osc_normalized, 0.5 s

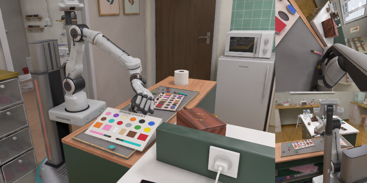R 626 -183 33, -17 -49 -86, 94 -33 0, 16, tips 24 40 155, 25 93 157, 9 62 106, -14 57 94, -31 56 85. Base. Camera 1099 -1121 535, -42 85 -33, 90 43 -4

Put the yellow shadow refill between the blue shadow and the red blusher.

[-0.040, -0.070, -0.005, -0.053, 0.013, -0.019, 0.77, 0.000, 0.000, 0.000, 0.000, 0.000, 0.000, 0.000, 0.000, 0.000, 0.000, 0.000, 0.000, 0.000, 0.000, 0.000, 0.000, 0.000, 0.000]
